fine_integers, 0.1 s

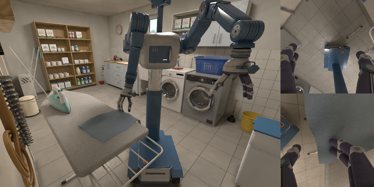R 376 -258 898, 34 -24 -91, 70 -58 42, 63, tips 0 -69 146, 12 11 147, -12 11 147. L 659 225 1111, 0 0 -100, 0 -100 0, 126, tips 0 75 145, 12 -74 147, -12 -74 147. Camera 1152 -136 1296, -94 -1 -34, -1 100 0
37641,-25847,89811,24841,11742,2963,6302,0,-6868,14556,1152,1144,14655,-1151,1145,14670,65935,22528,111117,-31412,-4,27,12610,0,7514,14544,1152,-7409,14653,-1151,-7409,14653

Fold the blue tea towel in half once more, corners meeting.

37489,-26020,89018,24313,11486,3402,6259,0,-6867,14560,1152,1156,14652,-1151,1177,14699,65897,22489,111091,-31412,-4,20,12610,0,7515,14544,1151,-7409,14653,-1151,-7409,14653
